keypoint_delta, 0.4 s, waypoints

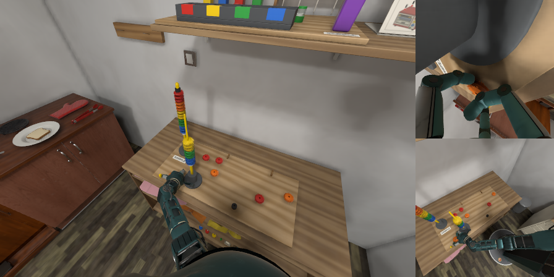R -201 819 488, -27 78 56, -69 24 -68, 48, tips 0 -30 142, -19 -11 99, -40 23 153. Base. Head 23 45. Camera 831, 0 70 71, 100 0 0

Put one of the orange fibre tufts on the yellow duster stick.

R501486498489503489510496509t500501499i500500500m505497499 B500500501 E500503
